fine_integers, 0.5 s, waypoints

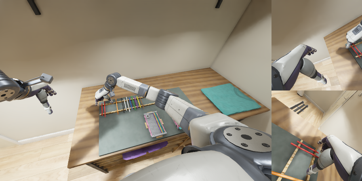R 610 -8 863, 0 0 -100, 25 97 0, 70, tips 15 -12 123, 15 101 125, 7 44 74, -10 40 66, -21 39 59. L 546 201 1069, 0 0 -100, -100 0 0, 96, tips 15 12 123, 21 -106 124, 4 -106 125, -13 -107 122, -28 -104 102. Base. Camera 123 -34 1430, 64 -30 -71, -42 -91 0
61021,-804,86334,3927,31157,-9,6984,1529,-1229,12291,1515,10104,12517,661,4408,7390,-978,4011,6593,-2101,3914,5944,54557,20063,106892,22222,-22197,4,9600,1507,1199,12309,2108,-10565,12424,399,-10619,12530,-1253,-10689,12154,-2813,-10437,10222,0,0,0

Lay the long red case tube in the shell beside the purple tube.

58900,-174,86752,3018,31142,2003,4334,1544,859,11613,1516,8494,11680,660,4402,7393,-981,4010,6544,-2122,3918,5897,54556,20062,106892,22222,-22197,3,9600,1507,1199,12309,2108,-10565,12424,399,-10619,12530,-1253,-10689,12154,-2813,-10437,10222,0,-6,-1
